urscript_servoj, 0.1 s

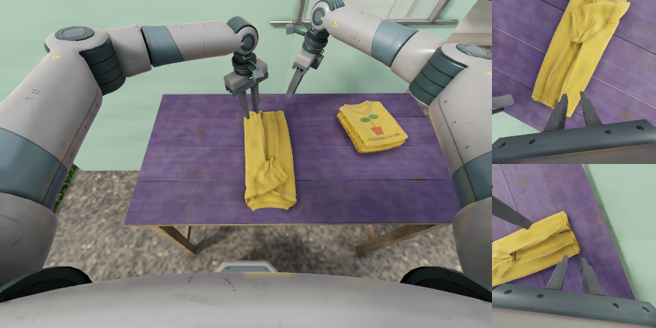R joints 82 25 -85 60 -88 81 -26, 768 -169 127, 0 21 -98, 87 -48 -10, 30. L joints 85 12 -95 75 91 -77 -82, 675 -19 115, -1 -12 -99, -57 82 -9, 30. Torso joints 740. Base. Head 0 58. Camera 127 -1 650, 53 0 -85, 0 -100 0
servoj([1.4274, 0.4319, -1.4779, 1.0520, -1.5316, 1.4124, -0.4528]) # right
rq_move(195) # right
servoj([1.4879, 0.2106, -1.6565, 1.3124, 1.5804, -1.3441, -1.4363]) # left
rq_move(195) # left
set_torso([0.740])
set_base([0.000, 0.000, 0.0000])
set_head([-0.0001, 1.0107])

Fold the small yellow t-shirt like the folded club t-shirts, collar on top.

servoj([1.4918, 0.2235, -1.6554, 1.2696, 1.5931, -1.3355, -1.3535]) # left
set_base([0.000, 0.000, -0.0004])
